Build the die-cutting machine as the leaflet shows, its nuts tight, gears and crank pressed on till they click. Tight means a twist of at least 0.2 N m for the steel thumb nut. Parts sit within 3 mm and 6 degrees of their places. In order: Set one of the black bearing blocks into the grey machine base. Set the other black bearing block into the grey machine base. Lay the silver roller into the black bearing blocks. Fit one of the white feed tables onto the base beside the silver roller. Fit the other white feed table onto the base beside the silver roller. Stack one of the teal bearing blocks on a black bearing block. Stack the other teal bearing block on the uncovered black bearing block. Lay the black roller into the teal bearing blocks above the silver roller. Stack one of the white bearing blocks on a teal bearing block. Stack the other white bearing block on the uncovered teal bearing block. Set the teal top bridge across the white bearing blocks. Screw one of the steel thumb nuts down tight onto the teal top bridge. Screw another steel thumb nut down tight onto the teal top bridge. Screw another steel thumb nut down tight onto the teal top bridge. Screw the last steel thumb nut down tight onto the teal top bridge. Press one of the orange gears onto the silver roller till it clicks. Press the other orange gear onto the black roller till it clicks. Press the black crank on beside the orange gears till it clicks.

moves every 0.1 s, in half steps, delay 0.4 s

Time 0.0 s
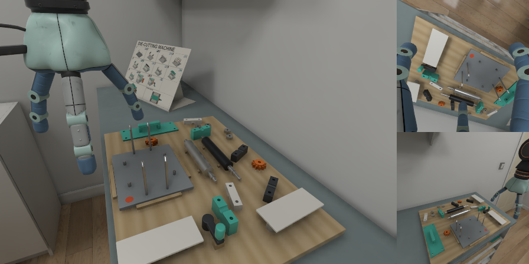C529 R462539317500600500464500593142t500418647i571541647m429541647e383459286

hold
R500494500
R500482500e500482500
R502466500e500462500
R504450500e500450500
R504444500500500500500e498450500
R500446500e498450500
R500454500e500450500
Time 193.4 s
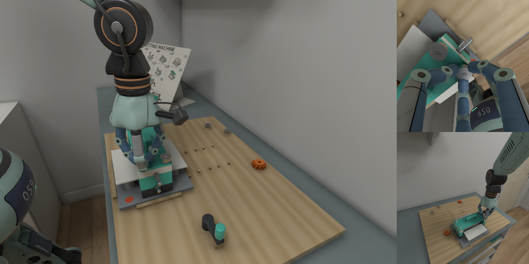C529 R472569339499600499424499436017t500484646i518506646m488508645e419438339

R508454519500480500500i500504500m494503501
R518458542500454500500
R527472561500434500500
R532484567500424500500i499501500
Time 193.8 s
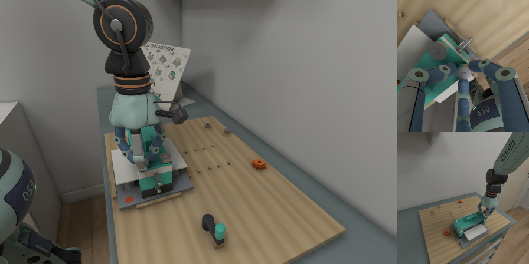C529 R472567339499600499424499435024t500480646i521507647m485510646e418437338

R532494567502424500500
R530502567502426500500
R528510567502426500500
R530520567502424500500
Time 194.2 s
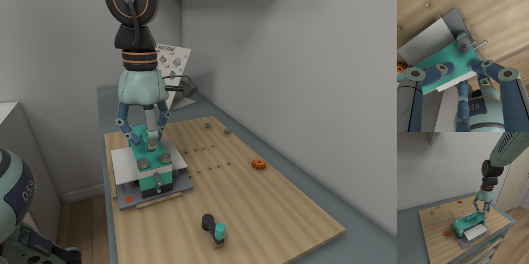C529 R476559347500600499447499415032t500476646i522511647m479512647e415436341

R530524567502424500500
R530526567500426500500
R530526567500424500500
R530528567502426500500
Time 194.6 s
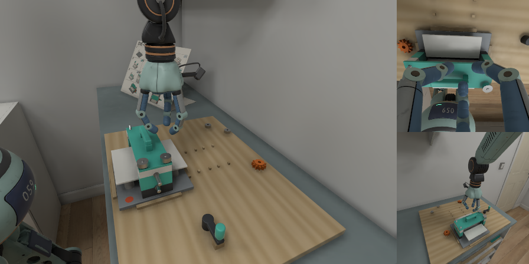C529 R482559361500600499501499400032t500476646i521512647m479512647e420439346

R530526567502426500500
R528526567502426500500
R530526567502426500500
R530528565502426500500
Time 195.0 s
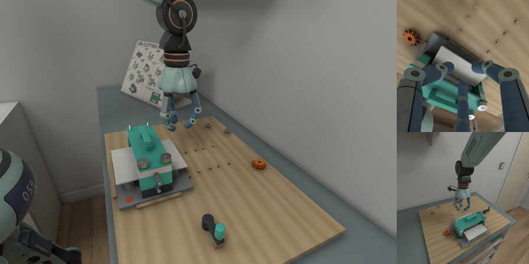C529 R489565376500600499555499416032t500476646i521512647m479512647e428446354

R530528565502424498500
R528526565502426498500
R528526569500424500500
R530526567500424500500
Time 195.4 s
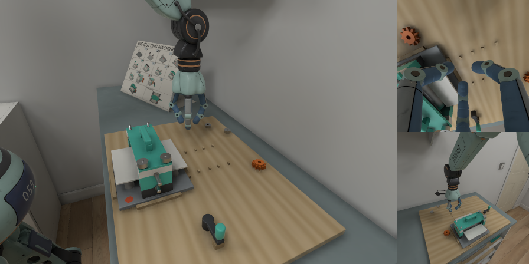C529 R496570391499600499591500458032t500476646i521512647m479512647e435454362

R530528567502424500500
R530528565502426500500
R528526565500426498500
R526524563500430498500
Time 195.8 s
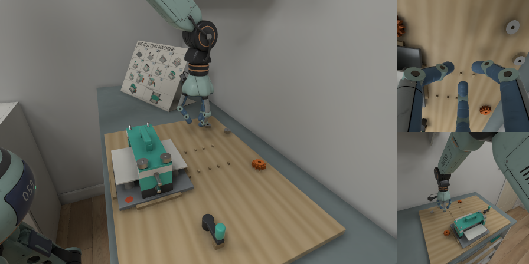C529 R502576405499600499599501513032t500476646i521512647m479512647e441464370

R523522554502440500500
R518518540502454500500
R512510525500470498500
R505504512500486498500
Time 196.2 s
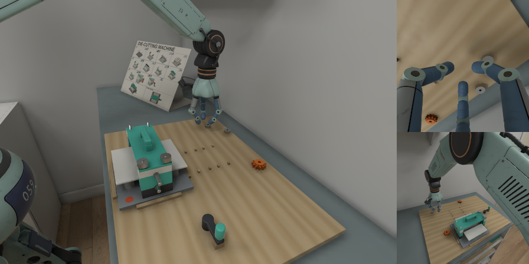C529 R508581418499600499581501558032t500476646i521512647m479512647e446477378

hold
hold
R500514500
R498528502
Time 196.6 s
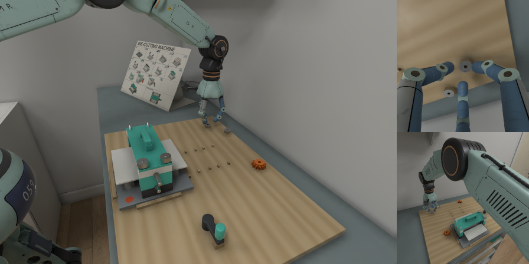C529 R513585428499600499550501587032t500476646i521512647m479512647e448488383

R498532502
R500524500
R500512500502500500500
hold
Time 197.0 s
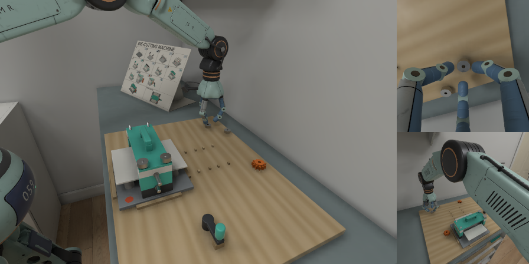C529 R513587429500600500549500587032t500476646i521512647m479512647e448489384

R500500500
hold
Rt500504500i495497500m504497500
hold
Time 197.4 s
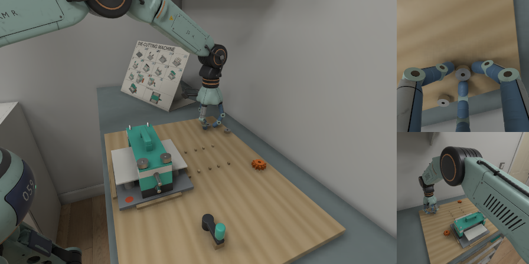C529 R513592429500600500549500587032t500476646i521512647m479512647e449492384

Rt500504500i495497500m504497500
Rt500504500i495497500m504497500
Rt500504500i495497499m504497500
Rt500500501i499499499m505497500
Rt500503499i495497498m504498498
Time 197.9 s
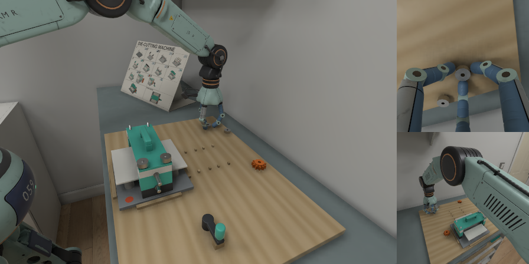C529 R513592429500600500549500587026t500479646i518510647m482511647e449491384

Rt500506497i491495495m508496495
R498498498
R495480493500492500500
R487460487500480500500
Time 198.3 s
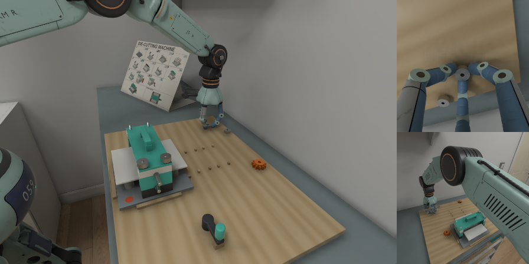C529 R513592429500600500549500587021t500480647i516509647m484509648e449491384

R470456471500458500500
R458462458500438500500
R450466451500428500500
R450470449498426500500t500507497i490495496m509495496
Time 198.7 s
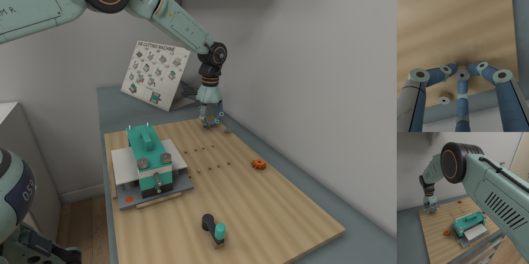C529 R512589428500600500545500589019t500482646i515508647m485509646e448489384

R450470449498424500500t500508496i489494495m510494495
R450470449498424502500m511494494
R450468449500426502500
R450470451500426502500
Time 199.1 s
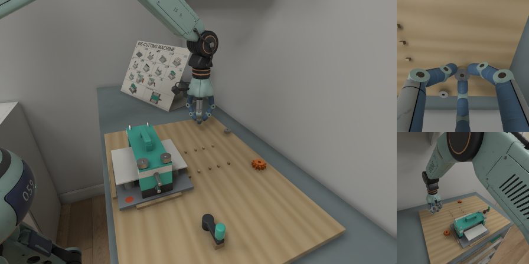C529 R504582421500600501508499600019t500482646i515508647m484509646e443474378

R450470451500424500500m511494495
R450470451498424500500
R450468449498426500500
R450468449500426502500
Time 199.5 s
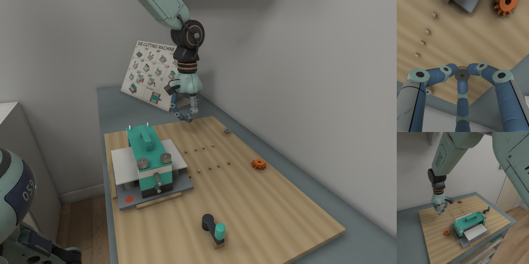C529 R492575408500600501447499585019t500482646i515508647m485508646e436460372

R450470449500424502500
R450472451498426500500
R454478456498430500500
R458486458500436502500
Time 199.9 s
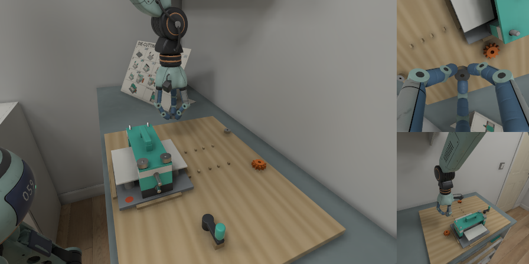C529 R481568398500600500410500544019t500482646i515508647m485508646e427449364

R469498467500452502500
R478504478500466500500
R489504489500482500500t500506497i490496495m509495495
Rt500505498i492497496m508496496
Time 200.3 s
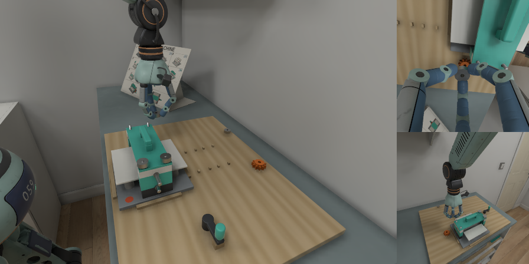C529 R470563387500600500400500492019t500482646i515508647m485508646e418440357

hold
hold
R500504502498500500500
R500508502
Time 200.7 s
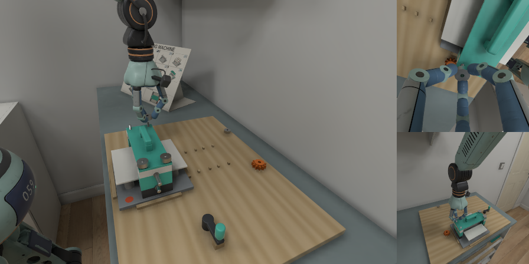C529 R466563383500600501404500471019t500482646i514508647m484508646e414438354

R500508500498500502500
R500506500
R500504500
R500506500
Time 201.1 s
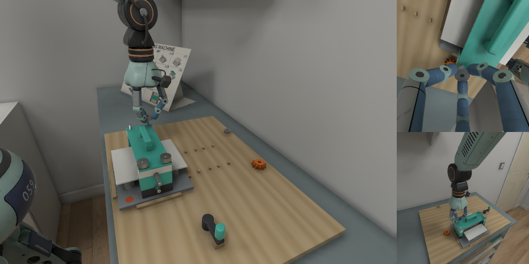C529 R466564383500600500404500471019t500482646i514509647m484509646e414438354

R500508500
R500510500
R500510500
R500510500
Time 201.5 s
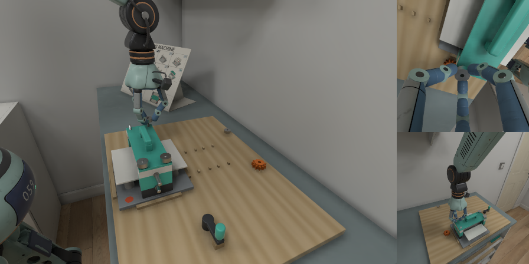C529 R466565383499600499404499471019t500482646i514509647m484509646e416439355

hold
R500500500
Rt500506498i492495496m509495496
hold
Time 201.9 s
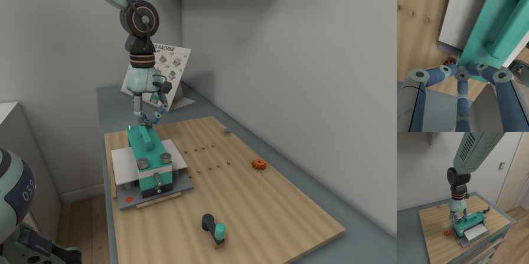C529 R466567383499600499404499471019t500482646i515509647m484509646e417439356

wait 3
Rt500505498i492496497
R500500500500510500500m508496497
R500500502500526500500
R500500502500562498500
R500500500498594498500
R500500500498606500500
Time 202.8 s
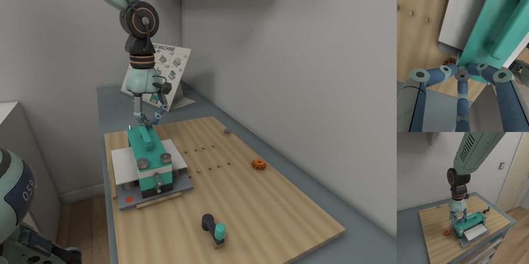C529 R466567383499600499404499471019t500482646i515509647m484509646e417440356

R500502502500610500500t500506497i490495495m509494495
R500500500500610498500t500507496i488495494m510493494
R502500500500610498500t500508497
R502500500500610500500
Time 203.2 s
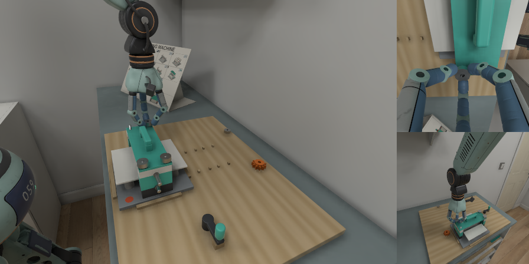C529 R466567383499600499403500523019t500482646i515508647m485509647e417439356

R502500500500610500500m510493495
R500500500498612500500
R500500500498610500500
R500500500500610498500
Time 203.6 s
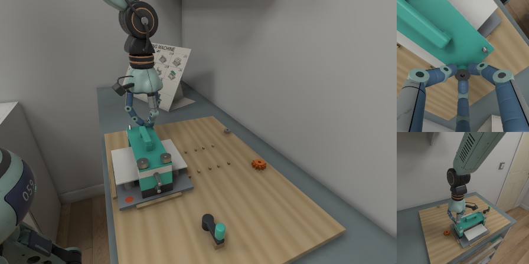C529 R466567384499600499450500587019t500482646i515508647m485509646e417440356

R500500500500610498500
R500500500500610500500
R502500500500612500500
R500500498498612500500
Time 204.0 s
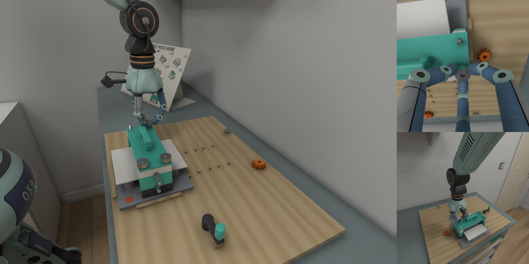C529 R466567384499600499530501595019t500482646i515508647m485509646e417440356

R500500498498610500500
R500500500500610498500
R500500500500610498500
R500500500500610500500
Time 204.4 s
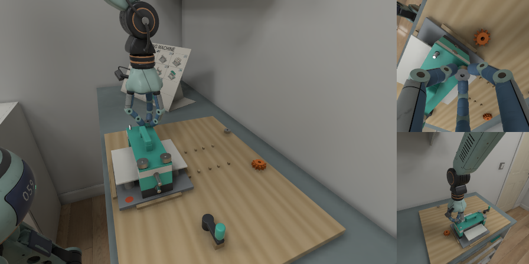C529 R466567384499600499591501542019t500482646i515508647m485509646e417440356

R500500500500610500500
R498500500498610500500i487496494m510492494
R498500500498612498500
R498500500498610498500
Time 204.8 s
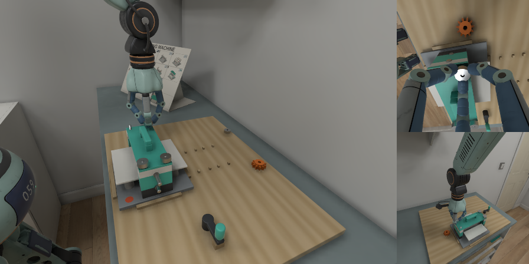C529 R466567384499600499593500463019t500482646i515508647m485509646e417440356

R498500500500610500500
R498500500500610500500
R498500500498610500500
R498500500498610498500
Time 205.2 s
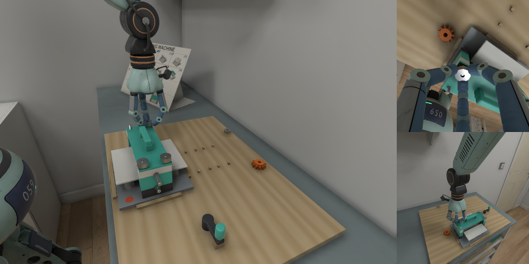C529 R466568384499600499535499406019t500483646i515509647m485509646e417440356

R498500500500604498500
R498500502500566500500
R500500502
hold
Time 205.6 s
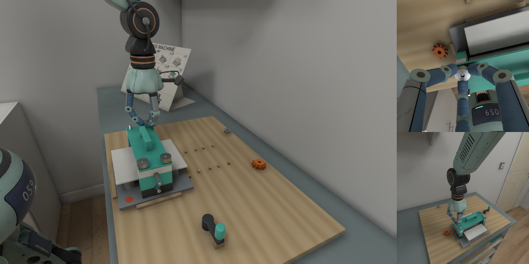C529 R466568383499600499456498410019t500483646i515509647m485509646e417440356

R500500502500500500500
hold
Rt500506497i491496496m508494496
R500500502500496500500t500502499i497499499m503498499
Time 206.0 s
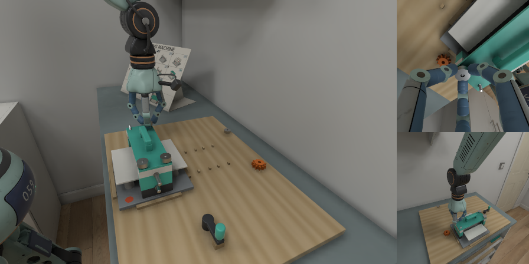C529 R466568383499600499425499434019t500482646i515509647m485509646e417440356

R500500502500490500500t500499500i501501500m499501500
R500500502500480500500t500497500i503502500m497501500
R498500500500466500500t500495500i504502500m496502500
R498500500500436500500
